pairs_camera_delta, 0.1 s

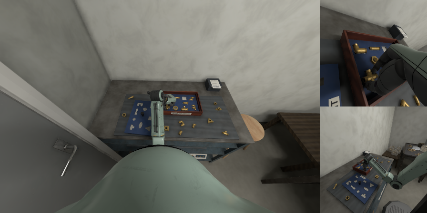R 59 -2 869, 0 60 80, 75 -53 40, 14, tips 20 31 149, 21 75 150, 9 54 76, -13 51 68. Base. Camera 1544, 0 -60 -80

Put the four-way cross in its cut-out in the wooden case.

position x=+0 y=+0 z=+0 grip=-2 index index_x=+0 index_y=+0 index_z=+0 middle middle_x=+0 middle_y=+0 middle_z=+0 ring ring_x=+0 ring_y=+0 ring_z=+0 | base forward=+0 left=+0 turn_left=+0.0
